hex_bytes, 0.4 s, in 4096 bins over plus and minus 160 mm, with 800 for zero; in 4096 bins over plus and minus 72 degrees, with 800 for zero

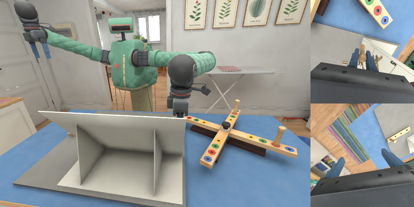R -618 54 804, 0 100 0, 87 0 -49, 110. L 78 294 440, 0 100 1, -16 1 -99, 20. Base. Camera 449, -2 41 91, 100 4 0

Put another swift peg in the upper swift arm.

8048017FD800800800000C588C5827800800800E74800800800
